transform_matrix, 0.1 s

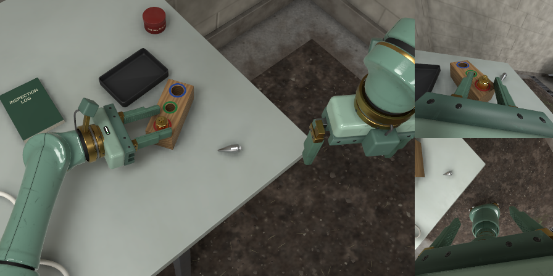R 470 -87 1040, 0 0 -100, 0 -100 0, 110. L 648 190 866, 35 -92 -19, -93 -35 1, 46. Camera 211 164 1608, 47 -7 -88, -11 -99 3
right matrix: 1.000 -0.003 -0.002 0.470 -0.003 -1.000 0.000 -0.087 -0.002 0.000 -1.000 1.040; gripper: 0.110
left matrix: 0.078 -0.935 0.346 0.648 -0.173 -0.355 -0.919 0.190 0.982 0.012 -0.189 0.866; gripper: 0.046

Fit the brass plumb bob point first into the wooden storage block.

stay
